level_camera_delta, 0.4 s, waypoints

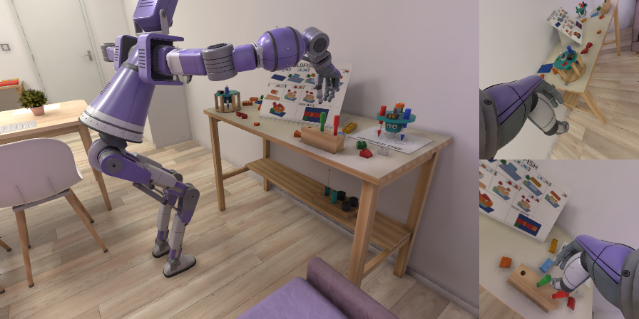R 292 225 952, 0 100 1, 75 0 66, 27, tips 15 26 124, 24 67 125, 6 68 126, -10 40 66. L -365 244 1706, 0 100 1, -100 0 10, 39, tips 15 -20 124, 24 -74 125, 7 -74 125, -10 -40 66. Base. Camera 1168, -2 43 90, 100 6 0

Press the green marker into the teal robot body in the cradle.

R500558499500500500501t500500500i500500500m500500500r500500500 L500500500500500500501t500501500i500500500m500500500r500500500 B500500500
